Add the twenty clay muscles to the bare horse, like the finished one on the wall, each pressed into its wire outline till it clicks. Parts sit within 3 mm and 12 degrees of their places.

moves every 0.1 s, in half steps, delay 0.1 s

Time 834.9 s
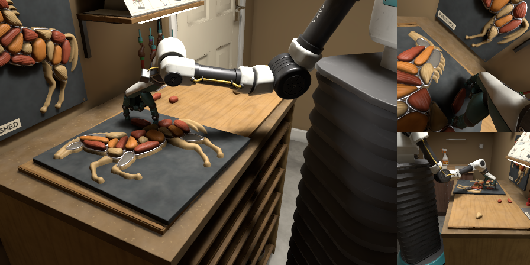C529 R453605469500600500409500542056t515498624i515595626m506543574r490540566l478539560e555569459

hold
hold
hold
Rt500506500i500489500
hold
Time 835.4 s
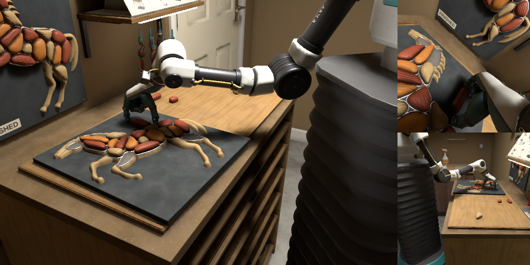C529 R453605469500600500409500542055t515499624i515595626m506543574r490540566l478539560e555569458

Rt500506500i500497499
Rt500502500i500501500
Rt500505500i500496500m500500499r500500499l501501499
Rt500508500i500492500m501500497r500500497l501500497
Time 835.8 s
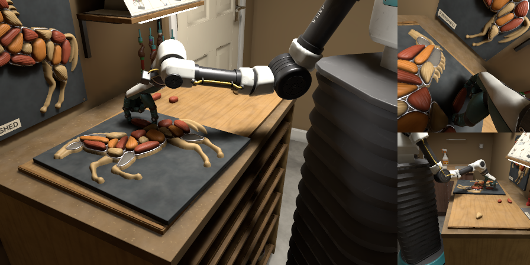C529 R453605469500600500409500542047t515504624i515589625m506543574r490540566l478539560e555569458

R501488498t501508500i501492500l501500497
R501478498t501509500i501492500m500500497r500500497l501500497
R501466498m500500497r500500497l501500497
R503460499i500492500m500500497
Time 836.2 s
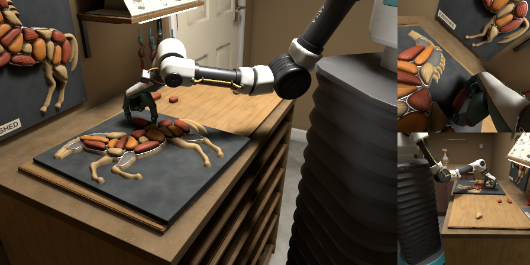C529 R453604469500600500409500542044t515505624i515587625m506543571r490540563l479539557e555569459

R503460499m500500497r500500497l500500498
R503468499
R501480498t500509500m500500497r500501498l500501499
hold
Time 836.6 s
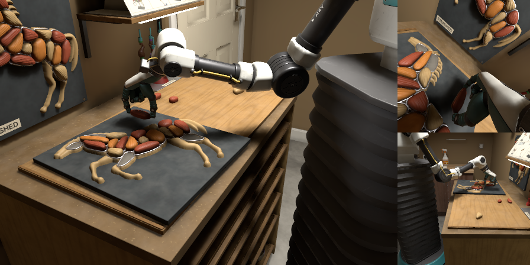C529 R453598469500600500409500542044t515506624i515587625m506543568r490540559l479539554e554569459

hold
Rm500501498r500501499l500501499
hold
R501494496500498500500
R493488491500494500500r500501499
R481480482502488501500
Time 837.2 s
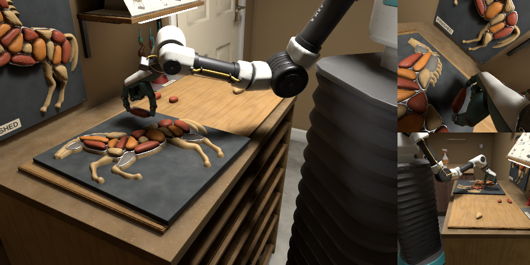C529 R453597469500600500409500541045t515506624i515587625m506544564r490541558l478541552e553568459

R467478470502482501500
R455482461500476500500
R446486456500470500500
R443490454500468500500
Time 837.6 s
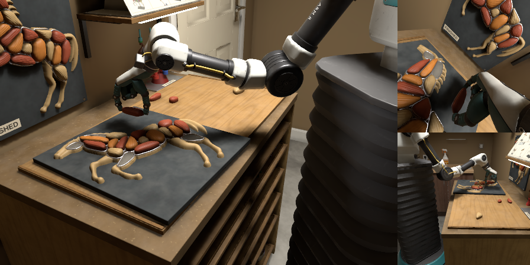C529 R447594464500600500405500531045t515506624i515587625m506544564r490542557l478541552e548566456

R443494452500468500500
R445496455499470502500
R446500456499470502500
R448502456499472502500
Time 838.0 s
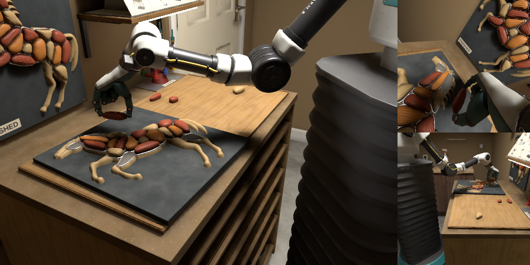C529 R436593456500600500401500511045t515506624i515587625m506544564r490542557l478541552e538561451

R455502461500474500500
R465504469500480500500
R478506479499486502500
R488506487501492503500
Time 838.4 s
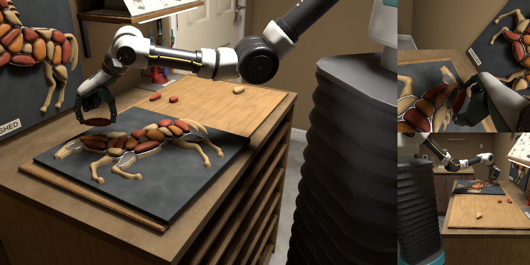C529 R427595449501600500400501494045t515506624i515587625m506544564r490542557l478541552e530554447

R496504494t499509500
R501502498
hold
hold
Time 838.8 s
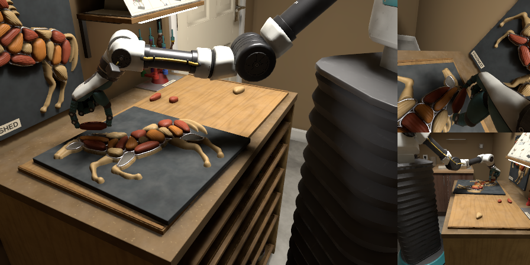C529 R425596447500600500400500490045t514506624i515587625m506544564r490542557l478541552e528552446

hold
R503506499
R503516499
R503524499
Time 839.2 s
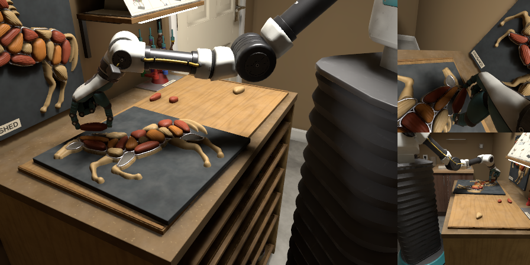C529 R425598447500600500400500490045t514506624i515587625m506544564r490542557l478541552e529553446

R503524499
R503518497
R503512497
R503504499
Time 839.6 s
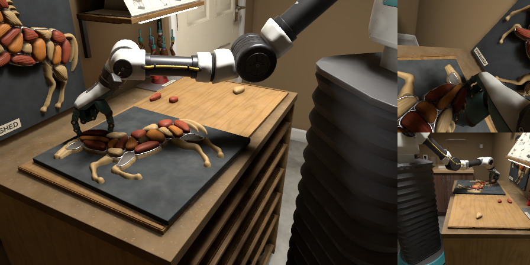C529 R425602447500600500400500490045t514506624i515587625m506544564r490542557l478541552e529553446

Rt502508500
hold
hold
hold
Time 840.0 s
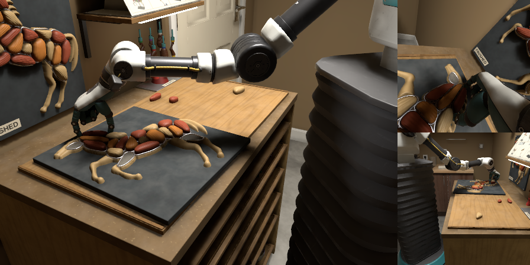C529 R425603447500600500400500490045t514506624i515587625m506544564r490542557l478541552e529553446

Rt501506500i501493500
Rt500502500i500498500
Rt500499500i500501500
Rt500497500i500503500
Rt500496500i500504500
Rt500496500
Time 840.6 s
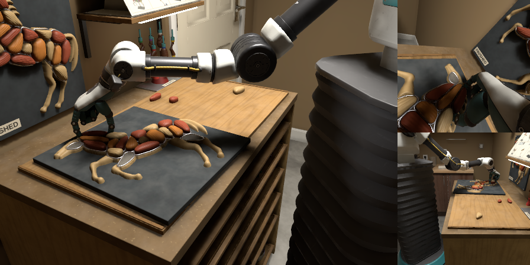C529 R425603447500600500400500490047t514505624i515589625m506544564r490542557l478541552e529553446

hold
Rt501497500
hold
R503490497
R503484497
R503476499
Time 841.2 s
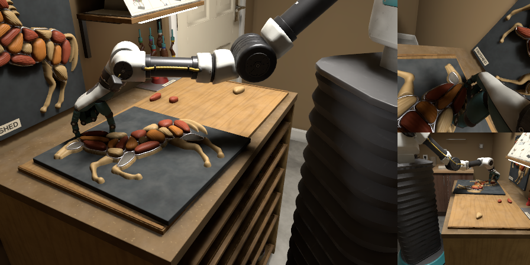C529 R425603447500600500400500490052t513501624i515592625m506544564r490542557l478541552e529553446

R503470499
R503472499t501500500m500500502r500500501l500500501
R501478498t501501500m500499505r500499502l500500503
Rm500500506r500499506l500499503
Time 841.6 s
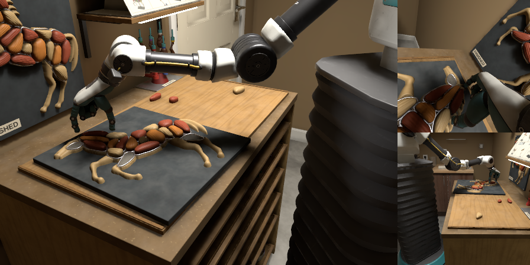C529 R425599447500600500400500490053t514500624i515592625m506544564r490542557l478541553e529553446

Rt500501500m500500506l500499503
Rm500500505
Rr500500502l500500502
Rm500500502r500500502
